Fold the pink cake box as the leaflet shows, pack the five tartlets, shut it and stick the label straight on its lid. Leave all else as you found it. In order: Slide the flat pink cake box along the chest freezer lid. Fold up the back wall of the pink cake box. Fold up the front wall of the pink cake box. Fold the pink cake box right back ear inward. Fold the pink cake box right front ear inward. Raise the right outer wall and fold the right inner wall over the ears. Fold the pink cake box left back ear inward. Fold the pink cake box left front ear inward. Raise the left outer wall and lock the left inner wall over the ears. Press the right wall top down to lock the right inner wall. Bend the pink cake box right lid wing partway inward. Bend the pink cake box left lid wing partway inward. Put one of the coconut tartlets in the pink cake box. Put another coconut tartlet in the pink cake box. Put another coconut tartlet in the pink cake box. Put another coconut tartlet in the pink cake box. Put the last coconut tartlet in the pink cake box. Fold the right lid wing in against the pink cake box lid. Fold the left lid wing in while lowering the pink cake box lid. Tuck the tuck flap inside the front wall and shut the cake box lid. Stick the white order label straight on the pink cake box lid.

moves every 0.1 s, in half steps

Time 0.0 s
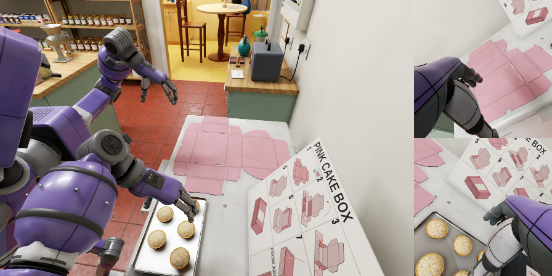C540 R477616322500600500600500490096t515488623i521606624m504606625r487607622e441579250 L456593418500600500400500510096t515512623i521394624m504394625r487393622e393600452

hold
B500501500
B499503500
B498506500
B497510500
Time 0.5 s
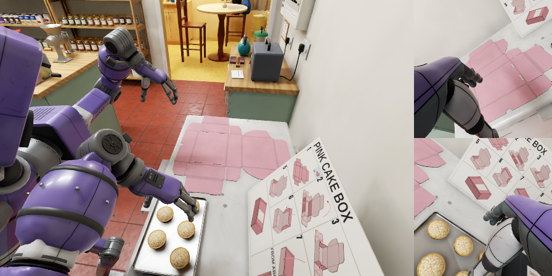C540 R477616323500600500600500490096t515488623i521606624m504606625r487607622e441579251 L455593419500600500400500510096t515512623i521394624m504394625r487393622e393600453

B495513499
B494516499
B493519499
B493522499
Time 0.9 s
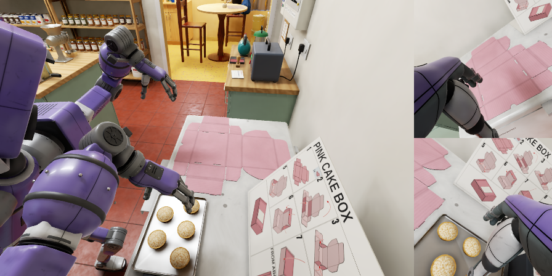C540 R475616329500600500600500490096t515488623i521606624m504606625r487607622e439579258 L454593424500600500400500510096t515512623i521394624m504394625r487393622e392600460

B492525499
B491528499
B490530499
B489532498
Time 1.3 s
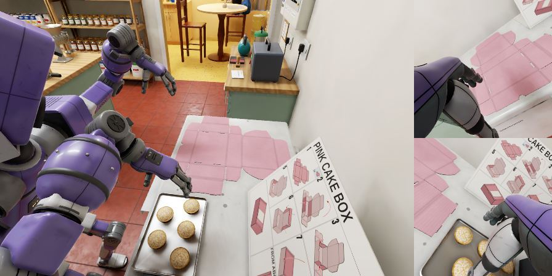C540 R473616341500600500599500490096t515488623i521606624m504606625r487607622e436579269 L452593437500600500401500510096t515512623i521394624m504394625r487393622e390600472

B489533498
B488535499
B487537499
B487538498
